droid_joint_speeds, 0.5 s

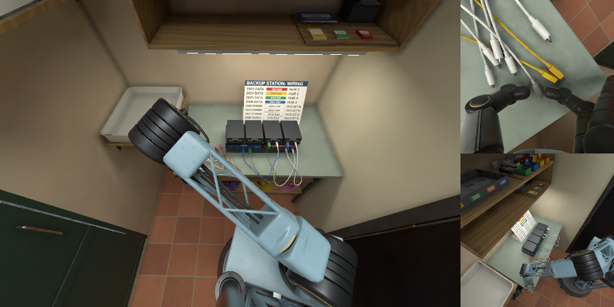R joints -75 60 -28 89 -142 -41 63, 472 612 15, 0 0 -100, -83 56 0, 23, tips 0 -24 158, 30 125 157, 0 21 160, -30 124 157. Torso joints 599. Base. Camera 8 224 898, 53 16 -83, 28 -96 0

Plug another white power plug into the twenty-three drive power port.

[0.00, 0.03, 0.01, -0.01, 0.02, 0.02, -0.01, 0.85, 0.000, 0.000, 0.000, 0.000, 0.000, 0.000, 0.000, 0.000, 0.000, 0.000, 0.000, 0.000, 0.000, 0.000, 0.000, 0.000]
